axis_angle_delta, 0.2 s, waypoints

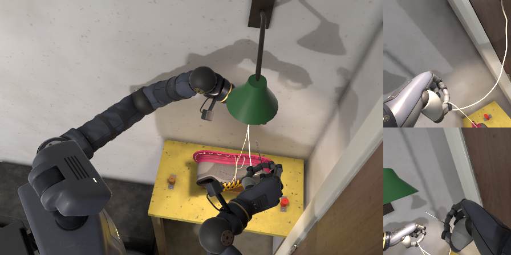R 496 -153 658, 56 72 -41, 83 -47 32, 0, tips 18 39 106, 20 51 108, 7 45 63, -10 43 56, -22 41 51. L 616 4 541, 29 -25 -92, -71 59 -38, 0, tips 17 -42 107, 19 -51 108, 7 -45 63, -10 -43 56, -22 -42 51. Base. Camera 119 -448 1487, 28 47 -83, 87 -50 1

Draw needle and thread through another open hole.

right position: -1.4 -0.6 3.2; rotation: 0.93 0.35 -0.09 8.8; thumb: 0.1 1.2 -0.7; index: 0.1 -1.0 -0.6; middle: 0.0 0.0 0.0; ring: 0.0 0.0 0.0; little: 0.1 -0.1 0.1
left position: -0.1 0.0 -0.1; rotation: 1.00 0.05 -0.04 0.5; gripper: 0.0; thumb: 0.2 -1.4 -0.9; index: 0.3 1.3 -1.0; middle: 0.0 0.0 0.0; ring: 0.0 0.0 0.0; little: 0.0 0.0 0.0
base: 0.0 0.0 0.0
